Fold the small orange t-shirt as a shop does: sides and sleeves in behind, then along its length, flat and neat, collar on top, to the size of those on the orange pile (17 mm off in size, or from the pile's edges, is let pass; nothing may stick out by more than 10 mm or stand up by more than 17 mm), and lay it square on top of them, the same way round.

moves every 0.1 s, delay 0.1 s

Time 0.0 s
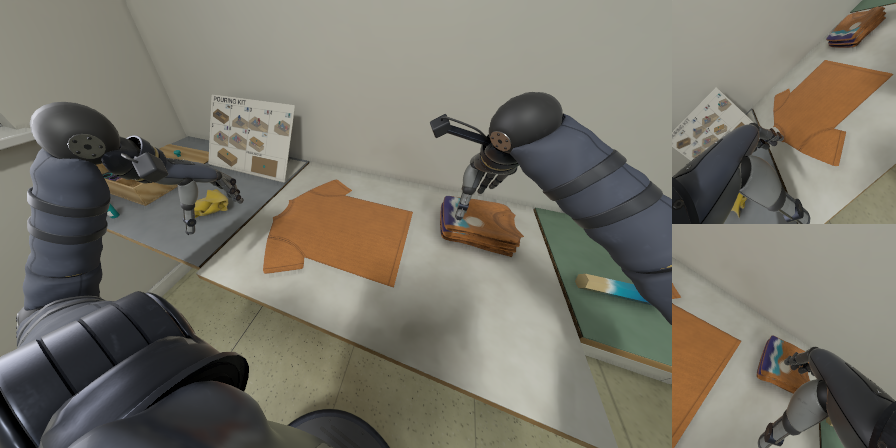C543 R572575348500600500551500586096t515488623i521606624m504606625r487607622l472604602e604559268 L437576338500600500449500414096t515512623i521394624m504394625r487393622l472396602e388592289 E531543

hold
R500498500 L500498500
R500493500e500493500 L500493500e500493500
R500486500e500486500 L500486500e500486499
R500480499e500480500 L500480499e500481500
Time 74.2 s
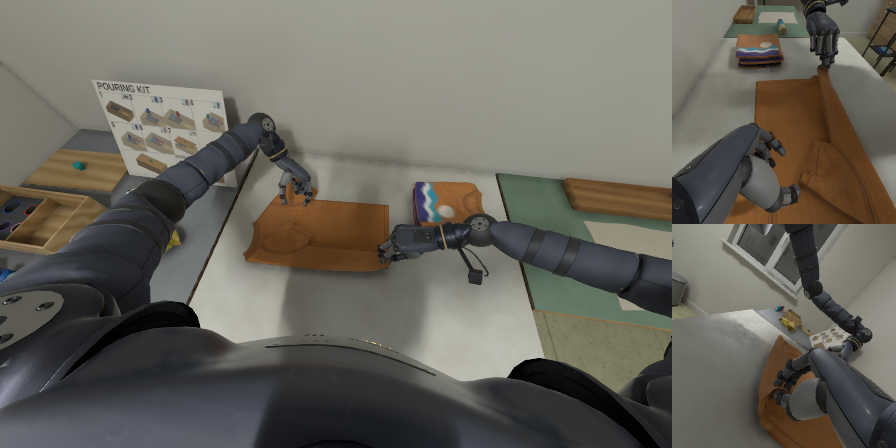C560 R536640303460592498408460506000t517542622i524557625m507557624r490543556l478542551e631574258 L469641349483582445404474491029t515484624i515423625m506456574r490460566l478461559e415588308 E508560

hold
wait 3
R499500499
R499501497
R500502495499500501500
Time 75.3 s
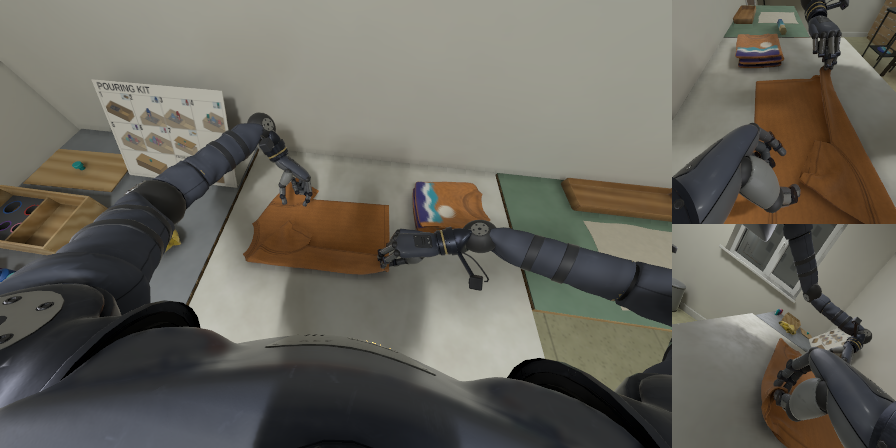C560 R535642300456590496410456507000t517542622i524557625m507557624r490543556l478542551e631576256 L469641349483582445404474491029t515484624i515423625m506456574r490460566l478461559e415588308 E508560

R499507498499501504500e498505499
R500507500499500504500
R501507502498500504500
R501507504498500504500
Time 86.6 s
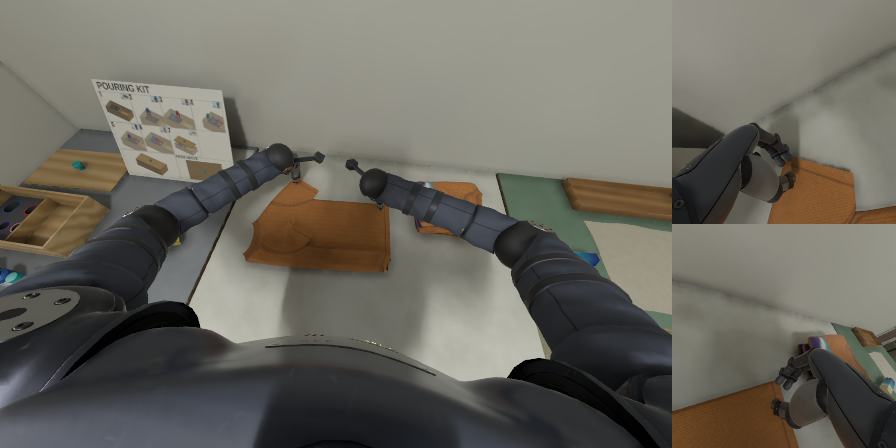C560 R541651354500600500576500565018t515530624i523563625m506563625r490540566l479539559e588594291 L465651381500600500513500401015t515468624i524437625m506437625r490460566l479461559e410596300 E508560

hold
hold
R500502500 L500501500
R499504500 L500503500
R499505500501500499500 L500505499
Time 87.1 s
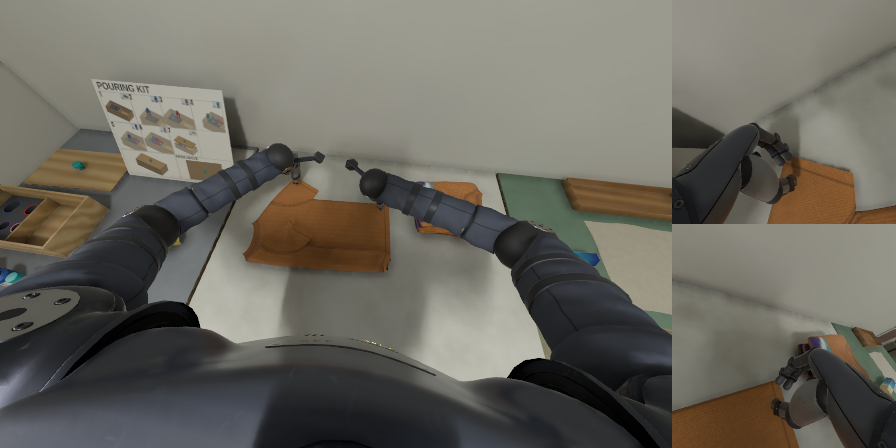C560 R541651354500600500576500565018t515530624i523563625m506563625r490540566l479539559e588594291 L465651381500600500513500401019t515470624i524436625m506436625r490460566l479461560e410596300 E508560

R499506500 L500506499
R499507500 L500507500
R499507500 L500507500
R500505500501500499500 L500505500
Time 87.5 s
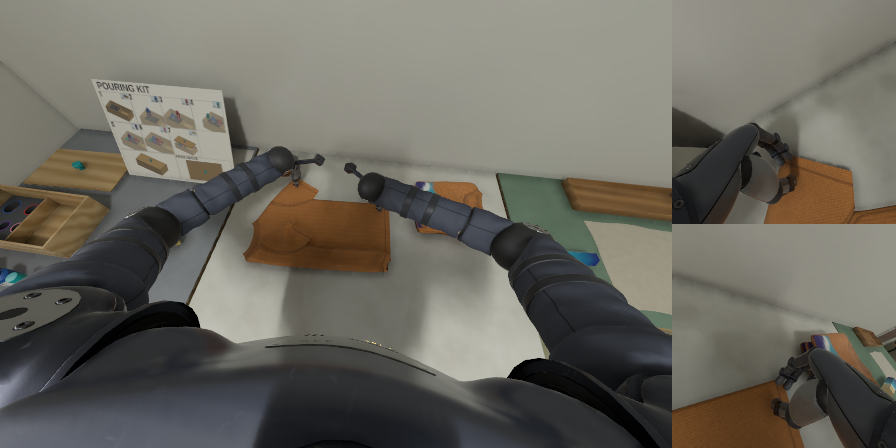C560 R541654354501600501576499565018t515530624i523563625m506563625r490540566l479539559e587595291 L465654381500600500513500401019t515470624i524436625m506436625r490460566l479461560e411597300 E508560

R500504499 L500503500
Rt501506499i500497499m500497499r500500499l500500499
Rt501511497i499495498m500495498r500500497l501500497
Rt501515496i499493498m500493498 L500502500
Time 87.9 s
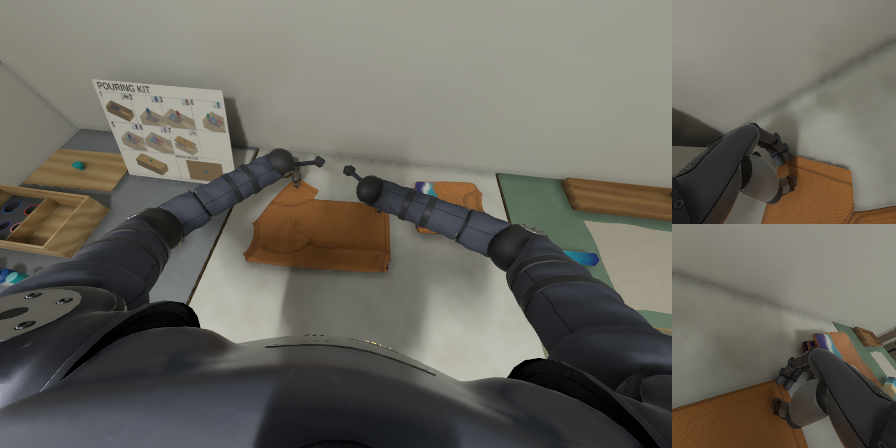C560 R540655354502600502576498565016t515531624i523563625m506563625r490540565l479539559e586596291 L465655381500600500513500401019t515470624i524436625m506436625r490460566l479461560e411598300 E508560

Rt501511497r500500497l501501497
Rt500504499i500498500m500498500r500500497l501501497
Rt500498501 Lt500499500i500500501
Ri500501501r500500498l500500498 Li500499500
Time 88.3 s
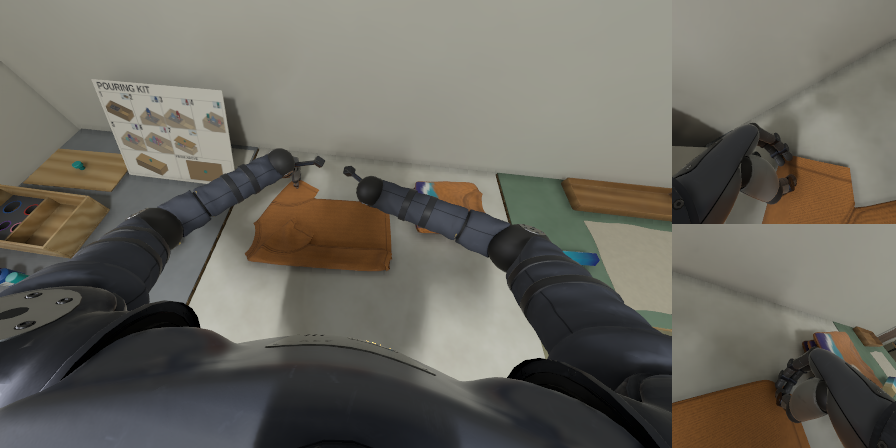C560 R540655354502600502576498565000t516544620i523556623m506556623r490540562l479540555e586596290 L465655381500600500513500401019t515470624i524436625m506436625r490460566l479461560e411598299 E508560

Rt499495502i501502501m500502501r500500501l500500501 L500501499t501492498i500503499m500503499r500500499l500500499
R499500500t499492503i501505502m500504502r500500506l500499505 L500502498t501486496i499506498m500507498r500500497l500500497
Rt499490504i501504502m500504503r499501505 L500501498t502483495i499508498m500508497l501500497
Rt499493502r500500504 L500501498t501488496r500500497
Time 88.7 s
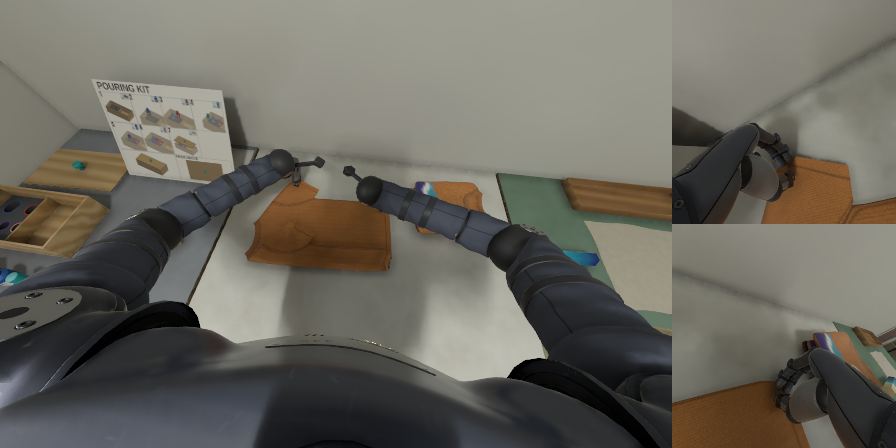C560 R540655354502600502576498565005t516539623i523559625m506558624r490540564l479539557e586596290 L465655381500600500513500401005t516461622i523440624m506441624r490460564l479461558e411598299 E508560

Rt500503500i500498500m500498500r500501500 L500500498i500504499m500504499r500500497l501499497
R499502499t501512497i499493498m500494498r500500497l500500498 Lt500497499r500500497
Rt502516495i499491497m500492497 L501500499t500497499i500503499r500500497
Rt501513495r500500497l501500497 L501500498t500500501i500501500r500500497l500500498
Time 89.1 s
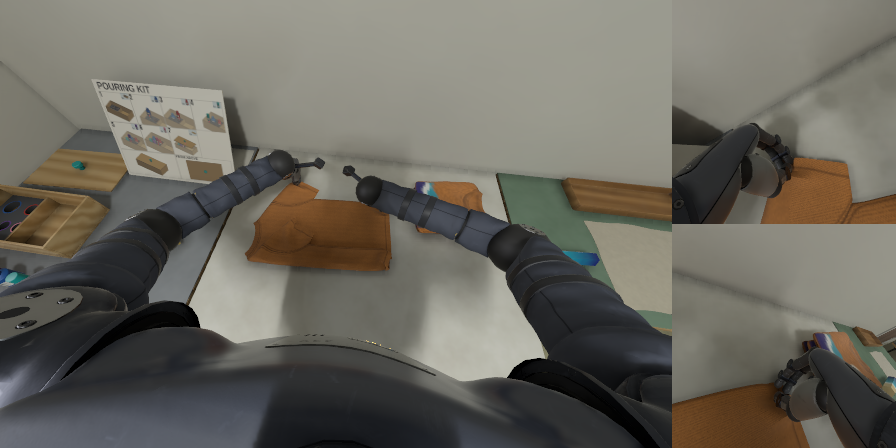C560 R540655354502600502576498565000t516543623i523556625m506556624r490540564l479539558e586596291 L465655380500600500513500401000t516454620i523444623m506445623r490460561l479460555e411598299 E508560

R500501499t501508496i499495498m499496498r500500497l501501497 Lt499508504i500499502m500499502r500500506l500501505
R499500499t501507497 L500500499
Rr500500497l500500498 Li500501501m500499502
Rm500497499r500500497l500500498 Lt500498500m500501500r499499501
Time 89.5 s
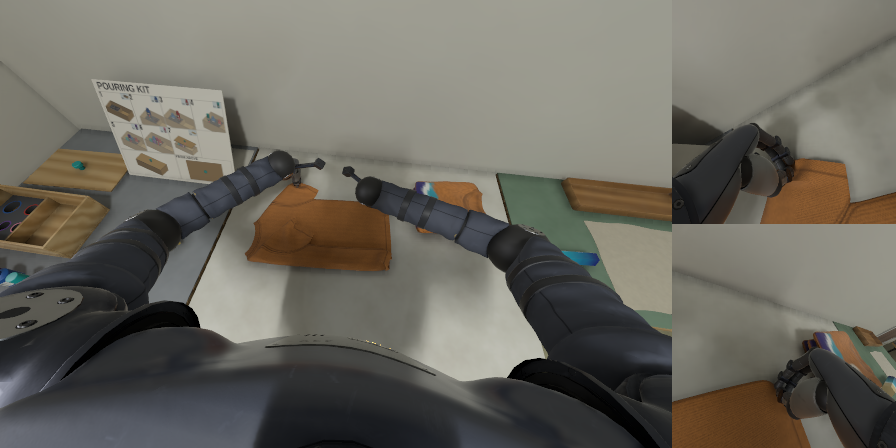C560 R540655353502600502576498565000t516547621i523555624m505553623r490540561l479540555e586596290 L466655379500600500513500401001t516460623i523444625m506444624r491460566l479461559e410598299 E508560

Rl500500498 Lt501489497i500503499m500505498r500500497l500499498
Rr500501498l500501498 Lt501484494i499506497m499507496
Rr500501498 Lt501487495m499506497r500500497l501500497
Rl500501499 Li499505498r500500497l501500498
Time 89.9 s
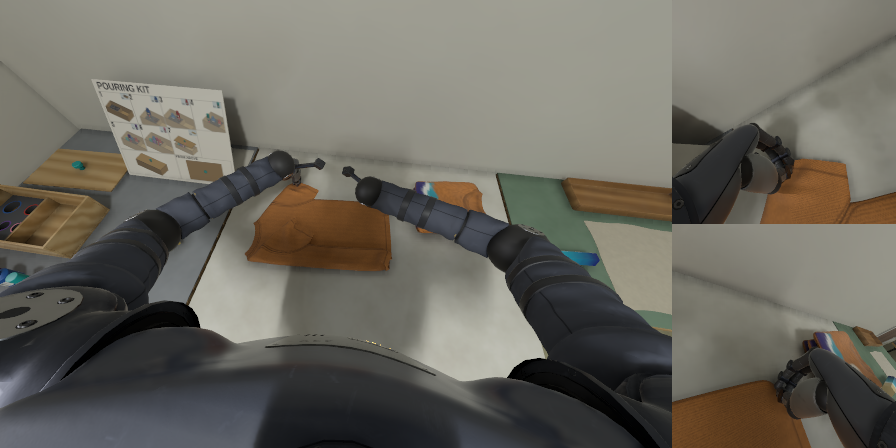C560 R540655353502600501576498565000t516547621i523555624m506552623r490541558l479540552e586596290 L465655379500600500513500401000t516454622i523446624m506447623r490460564l479460557e410598298 E508560

Rr499501499l500501499 Lr500500497l501500498
Lr500500497l500500498
Rr499501499l500501499 Lr500500497l500500498
Rr500502499 Ll500500498
Lr500499497l500499498
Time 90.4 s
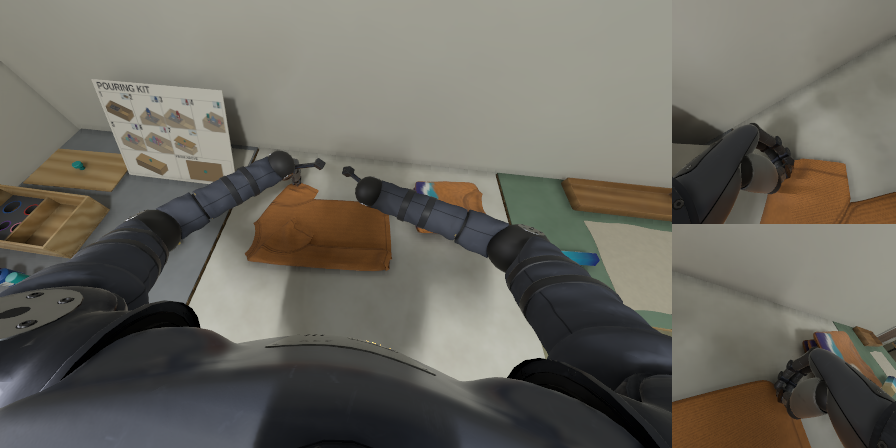C560 R540655353502600502576498565000t516547621i523555624m506552623r490542556l478542551e586596290 L466655379500600500513500401000t516453622i523446624m505448623r491460559l479460554e410598298 E508560

Ll500499498
hold
Lr499499499l500499499
hold
Lr499499499l500499499
R500499499 L500498499501499500500r500498499
R500497499501500500500 L500496499502499500500
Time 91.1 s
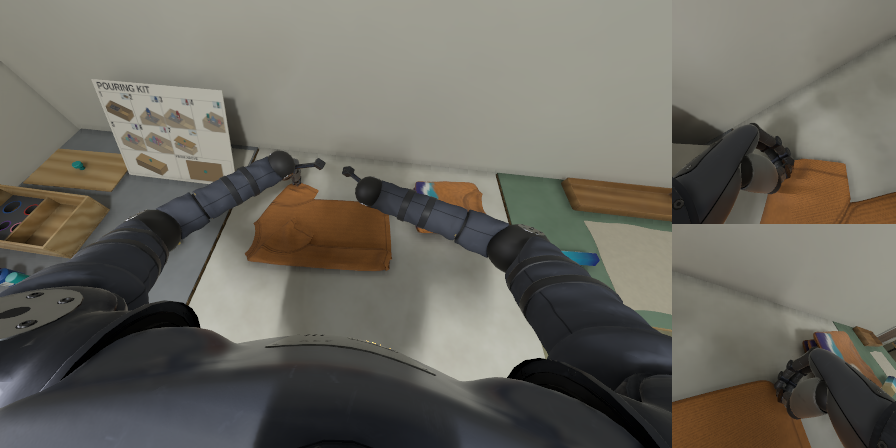C560 R540655353502600501576498565000t516547621i523555624m506552623r490543556l478542551e586596290 L466655379500600500513500401000t516453622i523446624m505448623r490458556l478458551e410598298 E508560

R500495499503500500500 L500494499502500500500
R500494498503500500500 L499492498503500500500e494496499
R500494497503500500500 L499492498503500500500t499504502i500501501m501500502r500503510l501503509
R500494498503500500500t499494503i501500501m501500502r500497510l501497509 L500492498503500500500t499503503m501501502
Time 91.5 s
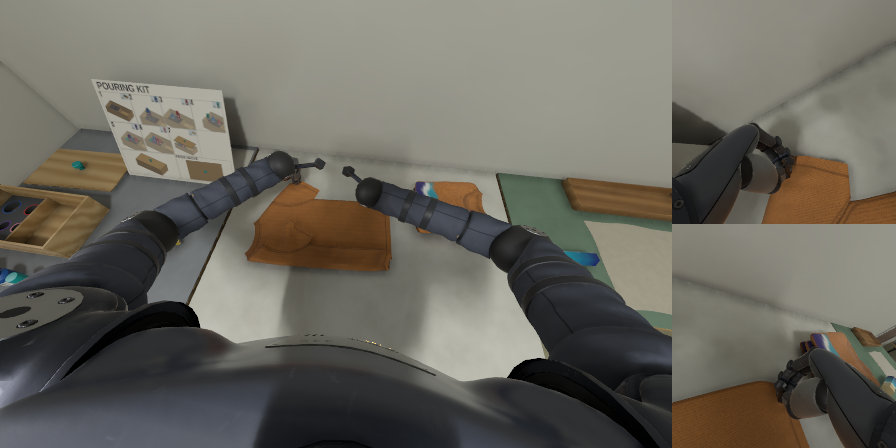C560 R540653353502600505576496565000t516547621i523555624m506552623r490543556l478542551e587596290 L465653379500600503514503401000t516453622i523446624m505448623r490457556l478458551e409598298 E508560

R500496498t499495503i501499501 L500494499502500500500i500502501
R500497499501500500500t499496503m501499502 L500496499502500500500t500501500i500503500m500500501
Rt499500502i500496501m500497501r500500503 Lt500494498i499504499m500504499l500499500
Ri500496500m500498500 Lt501487494i498507497m499507496r500500497l500500498
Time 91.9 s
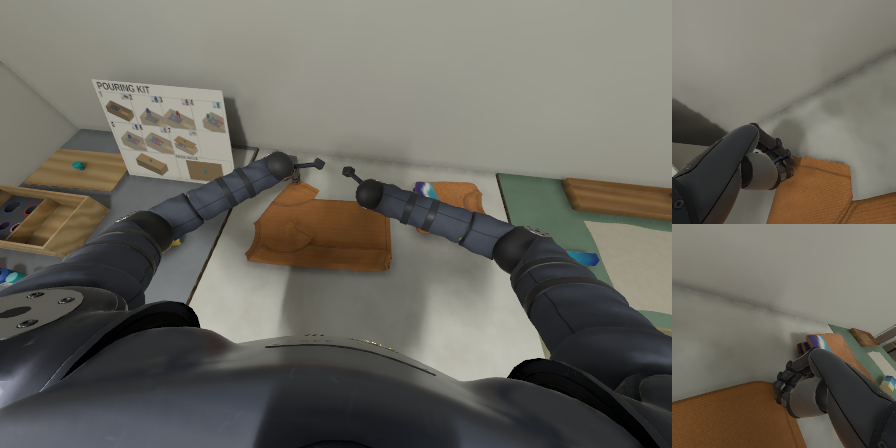C560 R540651352502600508576494565000t516542624i524554625m507552625r490540565l479539559e588596289 L465650378500600507514507401000t515457625i524446626m506448626r490460566l479461560e407597297 E508560

Rt500506498i499497499m499496498r500500499l500500499 L500500500t501483493i498508496m499509495l501500497
Rt500509497i499496498m499496498r500500498l500501498 Lr500500497l501500497
Rt501514494i498494497m499493496r500500497l501500497 Lr500500497l501499497
Rt501517493i498491497m499492496r500500497l501501497 Lr500500497
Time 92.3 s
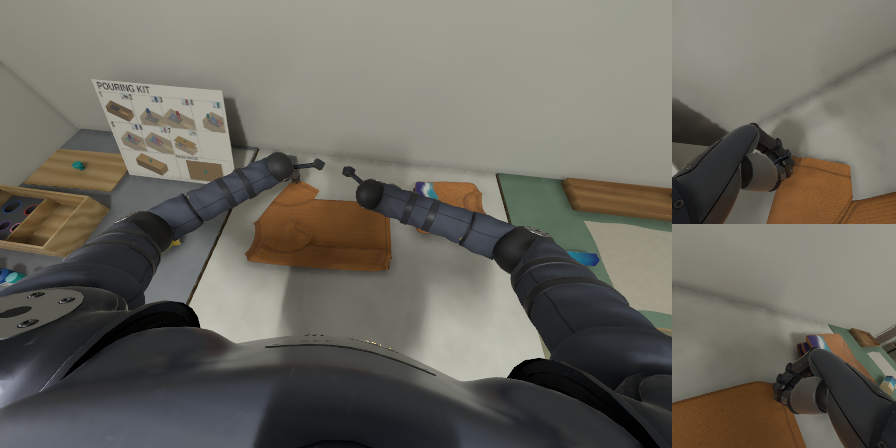C560 R540651352502600508576494565000t516544624i524552625m506551625r490540564l479539558e588596289 L465650378500600507514507401000t515454623i523448625m506450625r490460563l479461557e407597297 E508560

R500499500t501514495i498493498m500493497r500500497 L500499500t501489496i499506498m500505497r500500497l500500498
R500499500500499500500t501515494i498492497m500493496r500500497l501500498 L500499500499499500500t501486495i498507498m500506497r500500497l500500498
R499498500500497499500t501513495i498493497m500494497r500500499l500500499 L501499500499498500500t501488495i498506498m500505497r500500499
R499498501500494499500t500505497i499497498m500499498r500500501l500500501e505494502 L502499500499496501500t500496498i499503499m500501499r500500502l500500501
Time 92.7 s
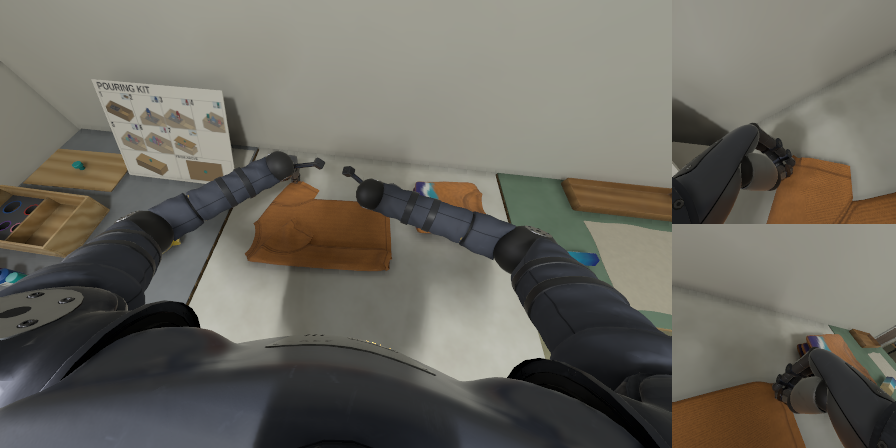C560 R540651352502600508575493566000t516545624i524552626m506550625r490540561l479540555e588596289 L465650378500600506515506401000t516454624i524447625m506450625r490460559l479460554e407597297 E508560

R500497502500492500500t499494500i500504500m500506500r500499503l500499502 L502498500499494502500t500507500i500496499m500494500r500499505l500501504
R500496502499490500500t499491500i500505500m500508500l500499503 L503497500499493502500t500510501i500494500m500492501l500501503
R498496502499488500500t499490501i501507500m500508501r500500502 L504497500498492502500t499511501i500493500m500492501r500499503
R498495503499486500500i500505501r500500502l500500502 L504498500497490502500t499509501i500494501m500494501r500500502l500500502
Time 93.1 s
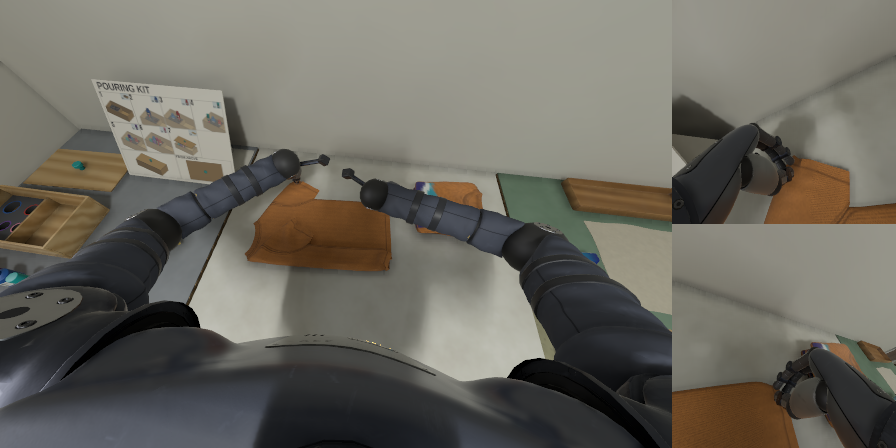C560 R539650353501600507563494577004t515538624i524556625m506557625r490539564l479539558e592593290 L467649378497600504525505403006t515463624i523442625m506442625r490459564l479461557e412598299 E508560

R498495503499485500500t500494500i499505500m500505500 L504498500497489503500t500508500i500494500m500494500r500500502
R498495503499484500500r500500502 L504498500498489503500
R498496503499484500500t500495500i499504500m500505500 L504498500498489503500t500506500i500494500m500494500l500500501
R498496503499484500500e511489500 L504499500497489503500
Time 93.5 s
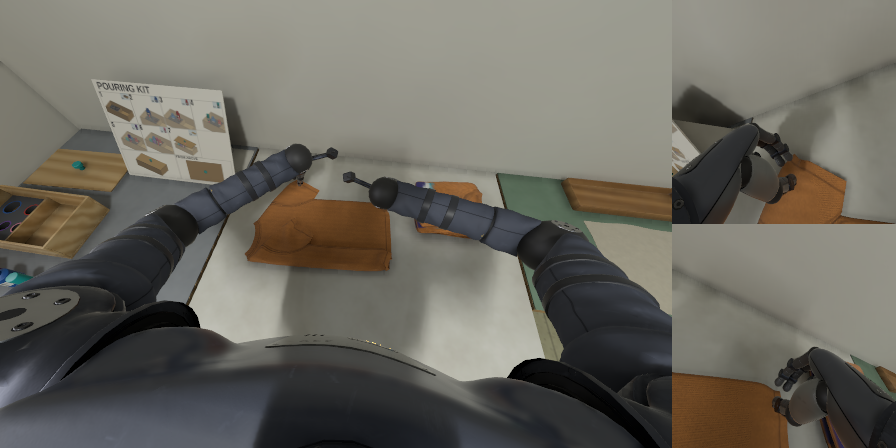C560 R538648354500600506543495590015t515532624i523561625m506562625r490540566l479539559e597590289 L468648378493600499541502409020t515471624i523436625m506436625r490459565l478461559e420599303 E508560

R498496503499485500500t500495500i500505500m500504500 L504499500497489503500t500506500i500494500m500494500
R498497503499485500500 L504500501498489503500
R498498504499484500500t500496500i500505500m500504500 L504500501498489502500t500506500i500494500m500494500
R498498504499484500500 L504500500497489502500
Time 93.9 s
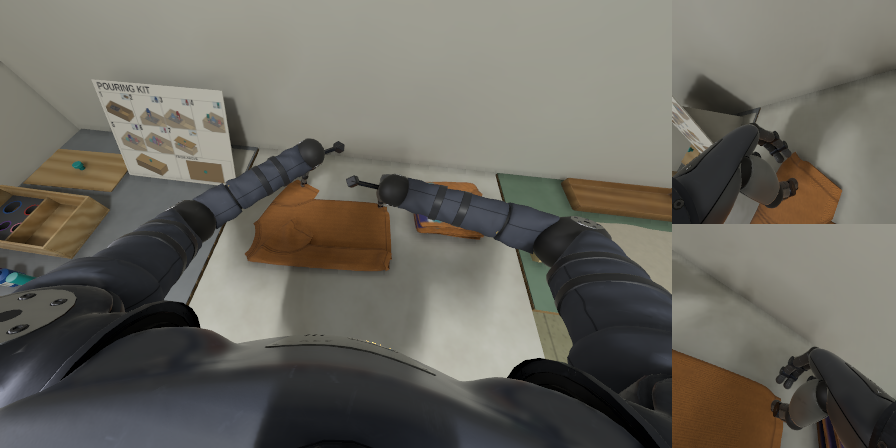C560 R537646356500600504523496597023t515527624i523566625m506566625r490540566l479539559e600586289 L470648378490599494554501416031t515476624i523430625m506430626r490459566l478461559e426599305 E508560

R498498503499485500500t500496500i500504500m500505500 L504501499497490503500t500506500i500494500m500494500
R497498503499485500500m500503500 L504501500497490503500
R497499504499485500500t500495500i500504500m500504500 L503501500498489503500t500506500i500495500m500494500
R497499504499485500500e505489502 L503502500498489503500
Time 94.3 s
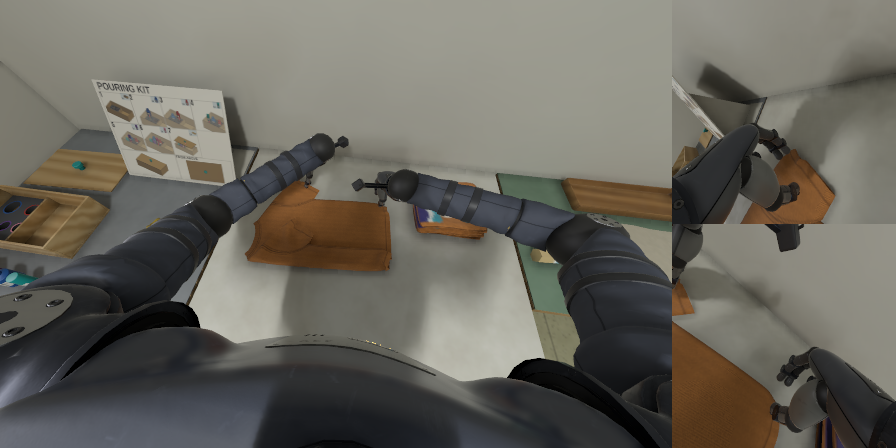C560 R536646357500600502500498600032t514524624i523570625m506571625r490540566l479539559e604583288 L471648378488599488567499426043t515482624i524424625m506424626r490459566l478461559e435599308 E508560

R497499504499485500500t501496500i500504500m500504500 L504503500498490503500t500506500i500495500m500495500
R498499503499487500500 L503502500498491502500
R499501502499489500500t500497500i500503500m500503500 L502502500498492502500t500504500i500496500m500497500
R499500502499491500500t500498500 L502502500498494502500
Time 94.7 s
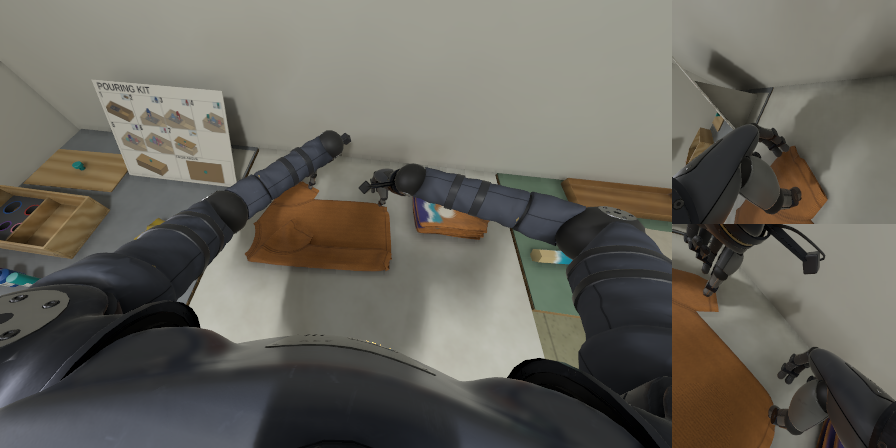C560 R535646359500600501479499598040t515520624i523574625m506575625r490540566l479539559e605579289 L472650378486598483578500437054t515488624i524419625m506419626r490459566l478461559e443597310 E508560

R498500502500494500500 L502501499499496501500i500498500m500498500
R499500501500497500500t500499500 L501500500500497500500
R499500500500498500500 L500500500500498500500
L500500500
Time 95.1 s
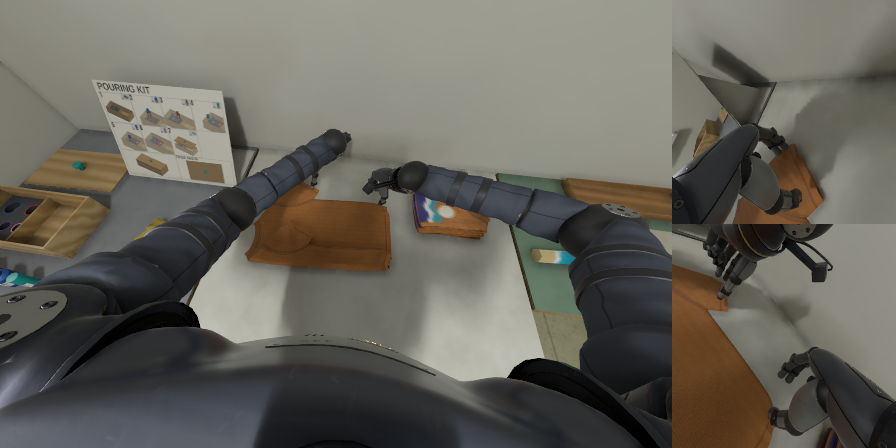C560 R534646359500600500471500596043t515518624i523576625m506576625r490540566l479539559e605578290 L473650377486597481582500442057t514489624i524417625m506417626r490459566l478461559e447596311 E508560

hold
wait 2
L500501499
L500502499
L499504499500500501500
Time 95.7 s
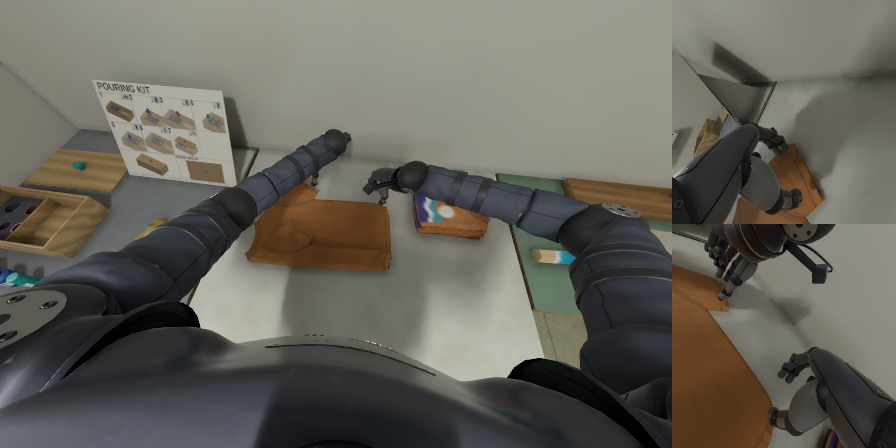C560 R534646359500600500470500595043t515518624i523576625m506576625r490540566l479539559e605578290 L473650377486597481582500442057t514489624i524417625m506417626r490459566l478461559e448596311 E508560

L499505499
L500506498501501501500
L500506498
L499506499501500501500
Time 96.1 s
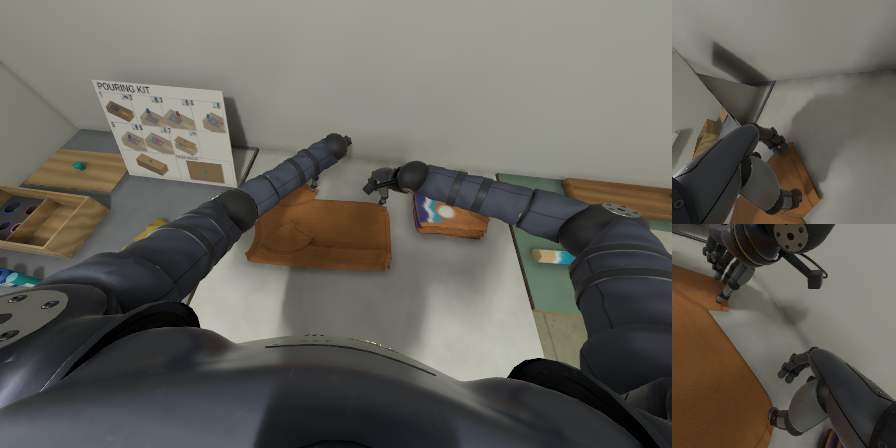C560 R534646359500600500470500595043t515518624i523576625m506576625r490540566l479539559e605578290 L473653377484597481581502442057t514489624i524417625m506417626r490459566l478461559e448597310 E508560

L499506499501500501500
L500504498
L500503498
hold
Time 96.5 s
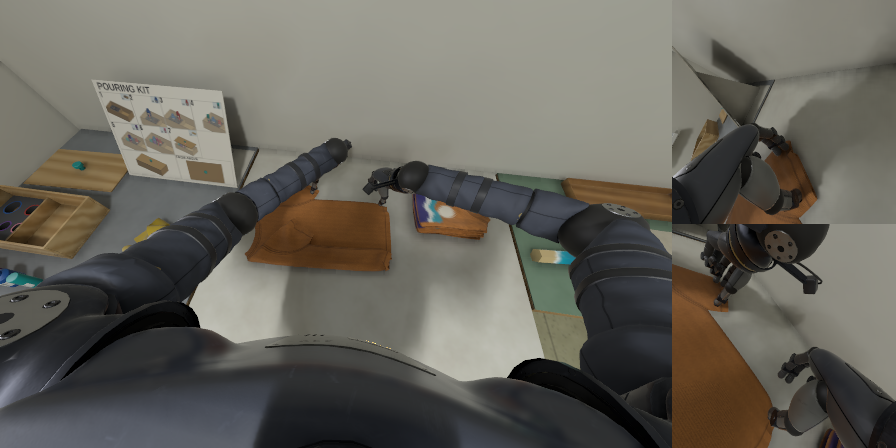C560 R534646359500600500470500595043t515518624i523576625m506576625r490540566l479539559e605578290 L473655376484597482581503442058t515489624i524416625m506417626r490459566l478461559e448598309 E508560

L500500500
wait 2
Lt501495500i500502500m500502499
L500501500t501487499i500506500m500506499r500500498l501499499
Lt502479497i499511499m500510498r500500497l501499497e498497503
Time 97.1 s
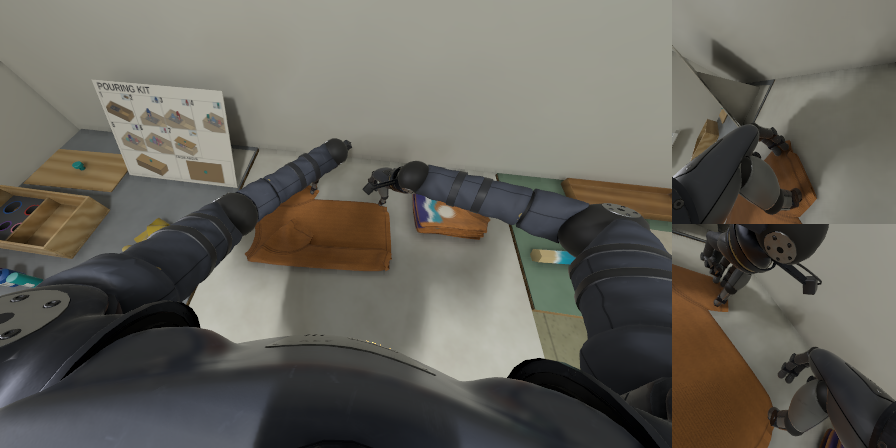C560 R534646359500600500470500595043t515518624i523576625m506576625r490540566l479539559e605578290 L473655376483597482581503442055t515487624i523417625m506418625r490459566l478461559e448598309 E508560

Lt501482497i499511499m500510498
L499501500t501491498m500507499r500500497
Lt500499500i500504500r500500497l500500498
Lt499503501i501501500m500501501r499500498
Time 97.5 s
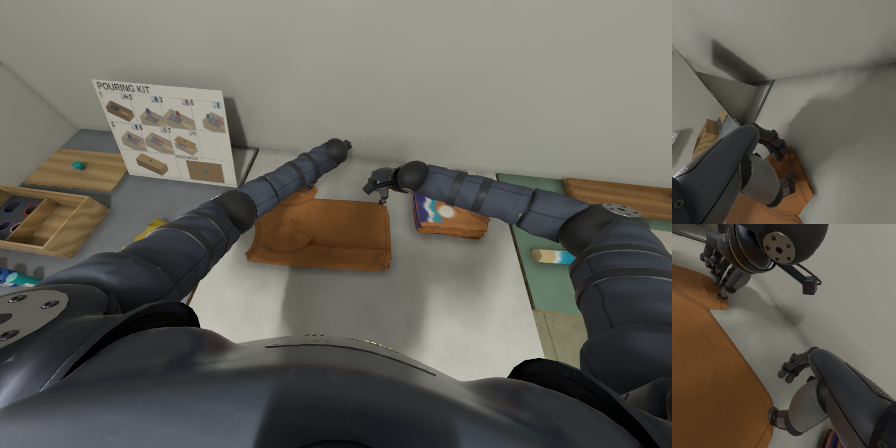C560 R534646359500600500470500595043t515518624i523576625m506576625r490540566l479539559e605578290 L472655376483597483581503442026t516469622i522428624m506428623r491459562l479460556e447597310 E508560

L500500500t499508502i501498501m500497501r500500501l500500501
Lt499513502i501494501m500493502r500500504l500501504
Lt499514502i501493501m500493501r500500504
Li501493501l500500502
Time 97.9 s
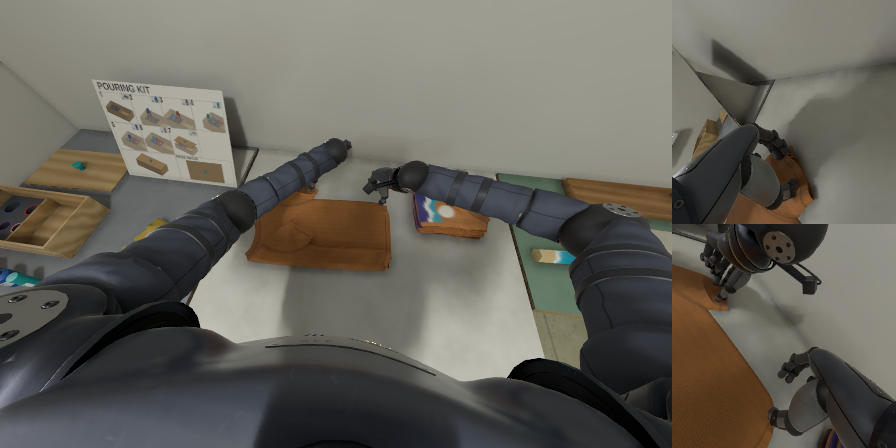C560 R534646359500600500470500595043t515518624i523576625m506576625r490540566l479539559e605578290 L472655376483597483581503442042t515481624i523425625m506423625r490460564l479461558e447597310 E508560

Li500494500r500500502l500500501
hold
Lr500500501
L499501500t501494499i500502500m500501500
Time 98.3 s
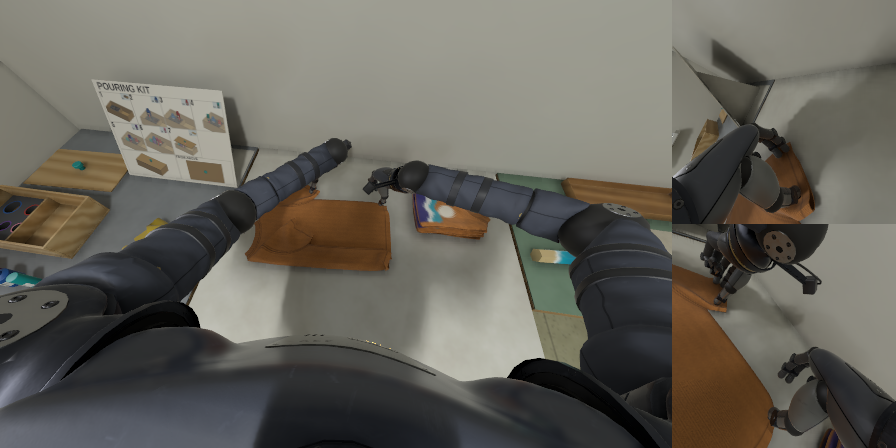C560 R534646359500600500470500595043t515518624i523576625m506576625r490540566l479539559e605578290 L473655376483597483581503442049t514485625i523420625m506421625r490460566l478461559e447597310 E508560

Lt501486498i500507500m500505499r500500498l500499499
Lt502479496i500510499m500509498r500500497l501500497
Lt502481496i499511499m500509498l501499497
L500501501t501486497i499509499m500508499r500500497
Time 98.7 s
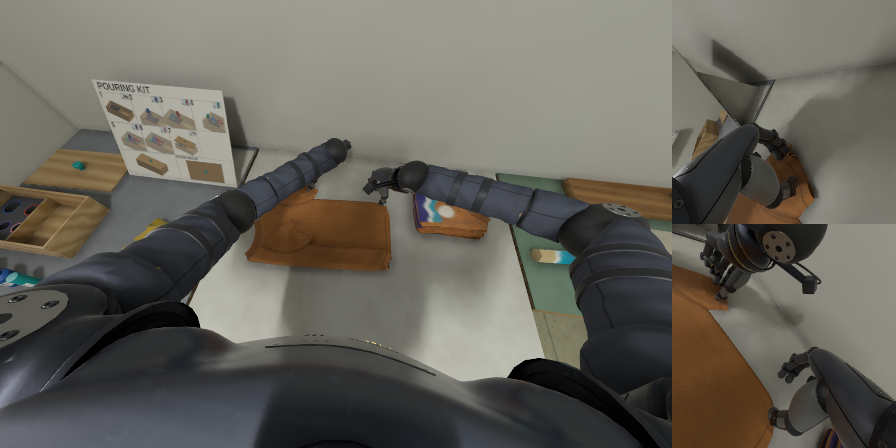C560 R534646359500600500470500595043t515518624i523576625m506576625r490540566l479539559e606578290 L472655376483597483581503442022t516467621i523429624m506429623r490460563l479461557e447597310 E508560

Lt500497500i500505500m500504500r500500497l501499498
L500500500t499502501r500500498
L499500500t499509503i501498501m500498501r500500501l501500501
Lt499514503i501495501m500495502r500500504l500500503
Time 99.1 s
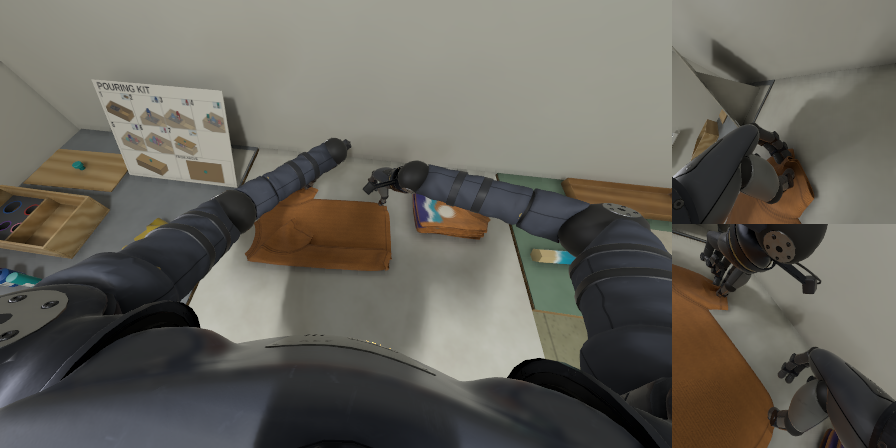C560 R534646359500600500470500595043t515518624i523576625m506576625r490540566l479539559e605578290 L472655377483597483581503442016t516465622i523433624m506433624r490460561l479460555e447597310 E508560

Lt499514503
Li501494501l500501502
Li501495501r500500502l500500502
Ll500500501
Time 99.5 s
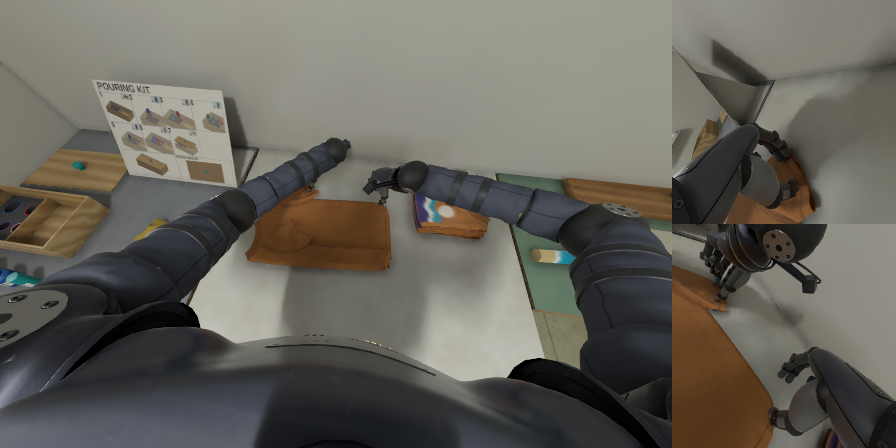C560 R534646359500600500470500595043t515518624i523576625m506576625r490540566l479539559e605578290 L472655377483597483581503442034t515478624i524429625m506428625r491460565l479461559e447597310 E508560

Li500496500l500500501
Lt500498500i500501500m500502500
L499501501t501494499i500503500
Lt501487497i500507499m500505498r499500497l500500498
Lt502481495i499509498m500508497
Lt501483495i499509498m500508497r500500497l501500497
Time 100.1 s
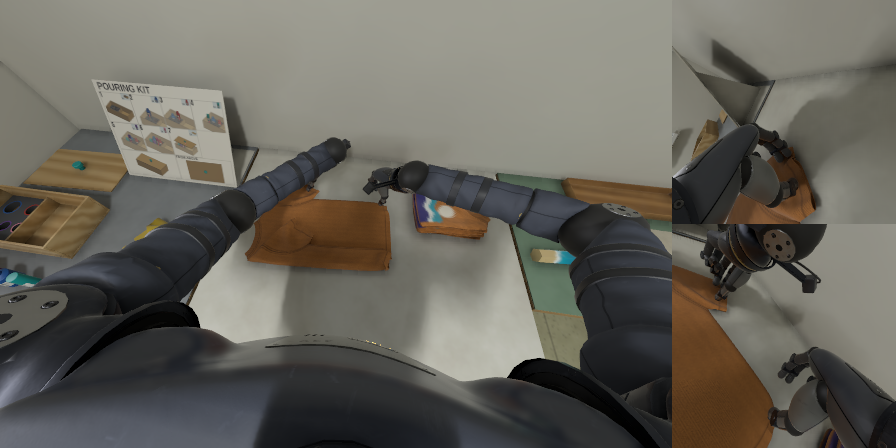C560 R534646359500600500470500595043t515518624i523576625m506576625r490540566l479539559e605578290 L472655377483597483581503442023t516470623i524432625m506432624r490460565l479461559e447597310 E508560

Lt501487496i499507498m500507498r500500497l501500497
L500500500i500505499m500505499
L499500500t500495499i500504499r500500497l500500498
Lt500496499i500504500m500504500r500500497l500500498
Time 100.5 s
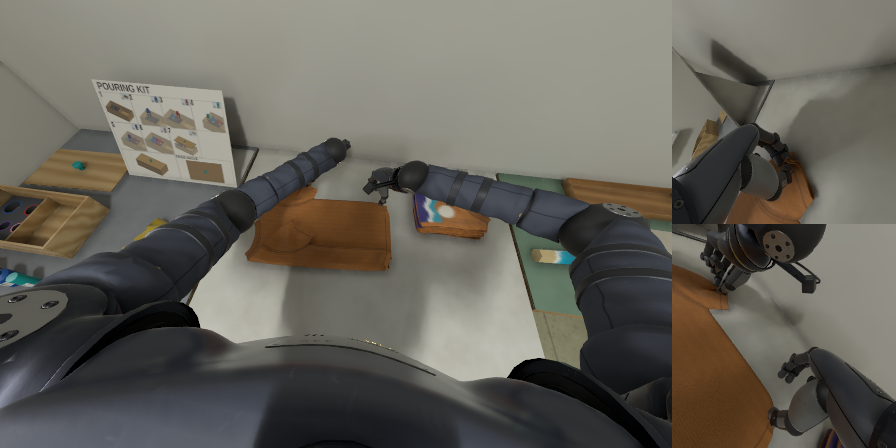C560 R534646359500600500470500595043t515518624i523576625m506576625r490540566l479539559e605578290 L472655377484597482581503442001t517456619i523439623m506439622r490460562l479460555e447597310 E508560

Lt500495499i499505500l500500498
L499500501t500494498i499506499m500504499r500499497l500499498
Lt501492498i499507498m500504499l500499498
Lm499505499
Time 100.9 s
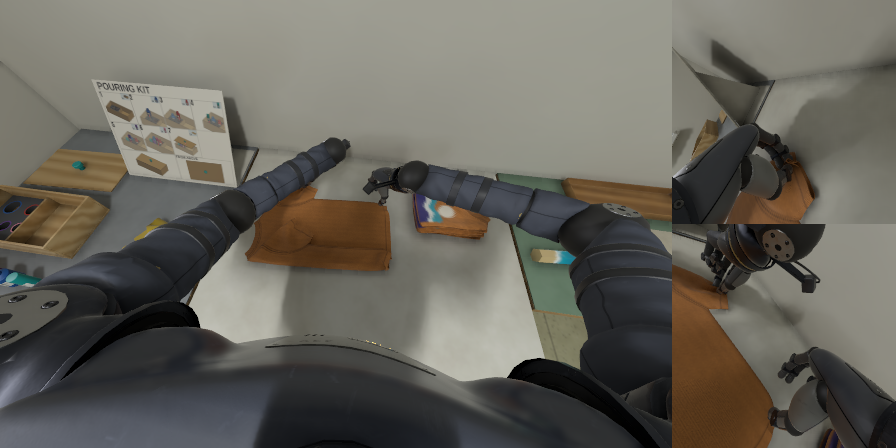C560 R534646359500600500470500595043t515518624i523576625m506576625r490540566l479539559e605578290 L471655377484597482581503442000t516456620i523441624m506442622r490460559l479460553e447597310 E508560

Lr500499499l500499499
L499500500t501491497i499508498m499505499l500499499
Lt501490496m500505498r499499499
L499500501m500505498r499499499
